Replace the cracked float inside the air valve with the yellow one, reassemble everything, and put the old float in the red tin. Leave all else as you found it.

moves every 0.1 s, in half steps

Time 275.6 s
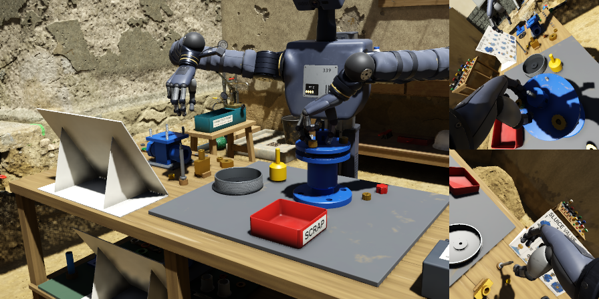C515 R464567624500600500459500409052t515513624i524580625m506580625r490540566l479539559e454533724 L556581568500600500592500461039t515480624i523427625m506426626r490460566l479460559e650536584

L516500475
L497500455
L489502440m499507498
L488504438m498512497
L479504465m499511497
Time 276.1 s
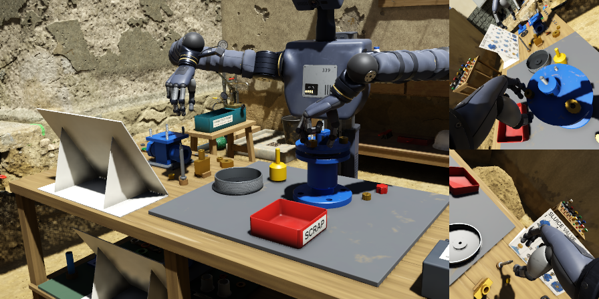C515 R463567624500600500459500409052t515513624i524580625m506580625r490540566l479539559e454533724 L554580558500600500592500460042t515480624i525419626m506428625r490460566l479460559e645536583

L474506504i498513499m500502500
L493500549i499508499m500498501e513492502
L517496573i500502500e549484510
L534498550i500499500e548494508
L535500509e532502506
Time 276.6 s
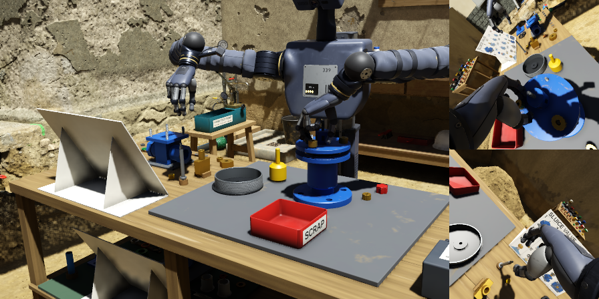C515 R464567624500600500459500409052t515513624i524580625m506580625r490540566l479539559e454533723 L557580569500600499592500461038t515480624i523428625m506427625r490460566l479460559e650535584

L516502473
L496502453m500501500
L488502438
L487504437m498512498
L478504463m499511498
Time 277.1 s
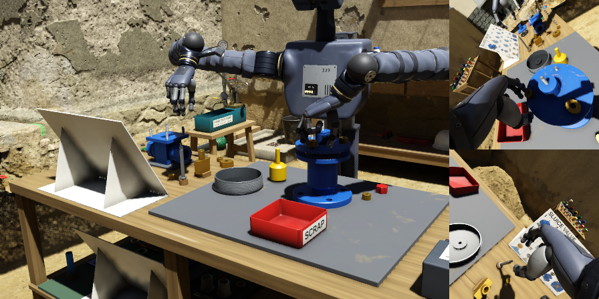C515 R463567624500600500459500409052t515513624i524580625m506580625r490540566l479539559e454533724 L554580558500600500592500460041t515480624i524421626m506427625r490460566l479460559e645536583

L473504506i498512499m500503499
L492500551m500499500e514488504
L519496572i500501500e548486508
L534496550i501499501e552494510
L535500512e532500506
